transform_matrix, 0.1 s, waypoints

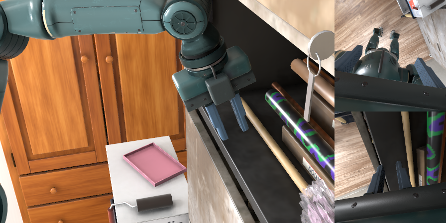R 362 -556 1346, 23 -24 -94, 67 -67 33, 25. L 288 -12 1451, 0 0 -100, 0 -100 0, 110. Camera -195 -819 1732, 71 49 -50, 55 -83 -5
right matrix: 0.711 0.665 0.229 0.362 0.703 -0.669 -0.239 -0.556 -0.006 0.331 -0.944 1.346; gripper: 0.025
left matrix: 1.000 0.000 0.000 0.288 0.000 -1.000 -0.001 -0.012 0.000 0.001 -1.000 1.451; gripper: 0.110

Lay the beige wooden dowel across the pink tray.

right matrix: 0.713 0.665 0.224 0.370 0.702 -0.673 -0.235 -0.563 -0.005 0.325 -0.946 1.339; gripper: 0.023
left matrix: 1.000 0.000 0.000 0.288 0.000 -1.000 0.000 -0.012 0.000 0.000 -1.000 1.451
